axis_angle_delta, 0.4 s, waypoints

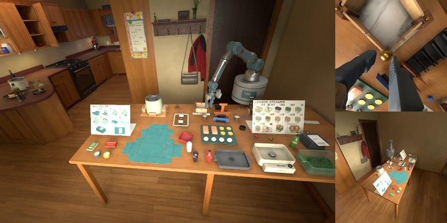R 440 -381 887, 1 -1 -100, -67 75 -1, 37. Base. Camera 1851 -239 1730, -76 -36 -55, -38 92 -7

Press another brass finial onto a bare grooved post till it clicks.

position: 10.4 10.8 1.1; rotation: 0.20 0.03 -0.98 2.7
base: 0.0 0.0 0.0
